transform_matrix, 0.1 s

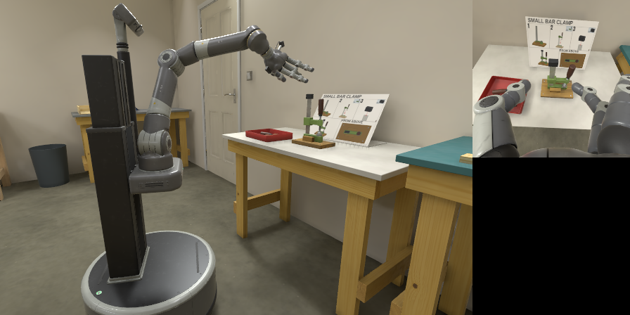R 717 145 1108, 75 32 -58, 40 -92 0, 80, tips 0 -52 176, 30 124 158, 0 51 178, -30 124 157. Base. Camera 215 -1114 1043, 17 95 -25, 98 -18 -1
matrix: 0.531 0.400 0.747 0.717 0.234 -0.916 0.325 0.145 0.815 0.003 -0.580 1.108; gripper: 0.080; thumb: 0.000 -0.052 0.176; index: 0.030 0.124 0.158; middle: 0.000 0.051 0.178; ring: -0.030 0.124 0.157
base: 0.000 0.000 0.000

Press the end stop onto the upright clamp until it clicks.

done
